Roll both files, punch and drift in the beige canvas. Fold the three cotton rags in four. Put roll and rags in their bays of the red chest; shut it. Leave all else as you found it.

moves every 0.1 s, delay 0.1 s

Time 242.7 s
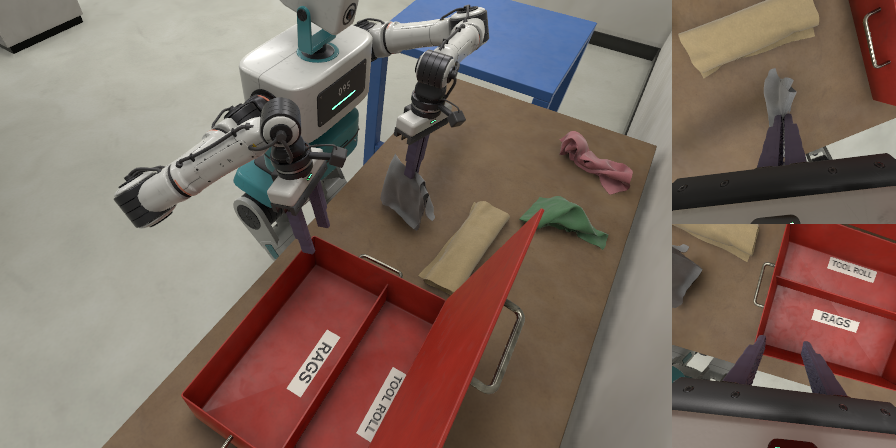C550 R489679391518598492461500408059e414652392 L544688448494600495426492433004e579635519

R481499484499498500500 L489489488496500504500
R486500488499499500500 L491495489497500503500
R491500491500499500500 L492499491498500502500
R492499492 L491500491498499502500
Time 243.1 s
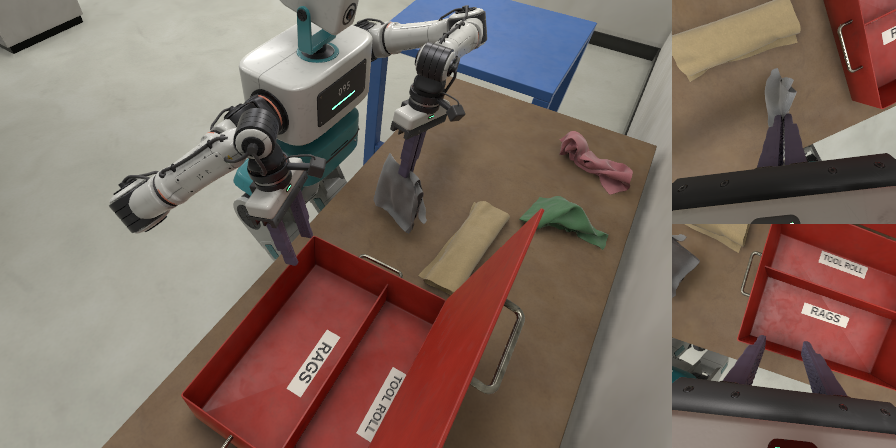C550 R482679385519598493464501407059e409658394 L539684444490599490427485433004e577634517

R493500493499499500500 L490500490
R495500495499499500500e495500503 L487500486498499502500e491498491
R497500497500499500500e497498503 L484500484498499502500
R498499498500499500500e497498503 L490500490
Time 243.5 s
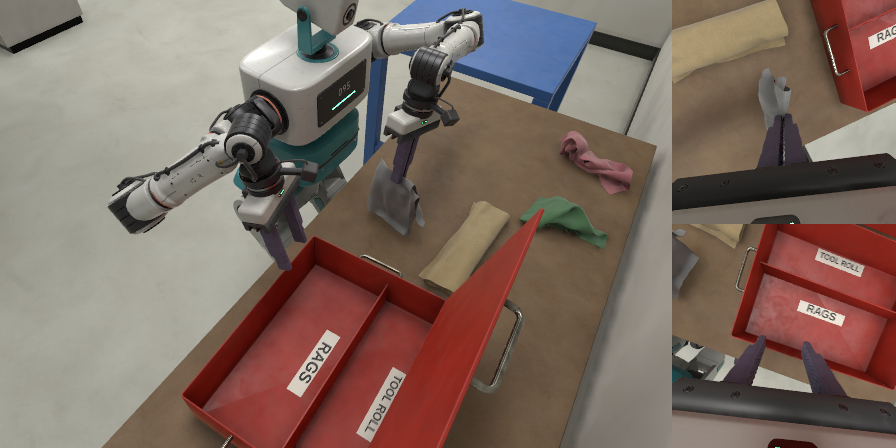C550 R479679382520598493465500406059e408660395 L534684438487598487428482433004e575634513

L496500497
hold
R500500500
hold
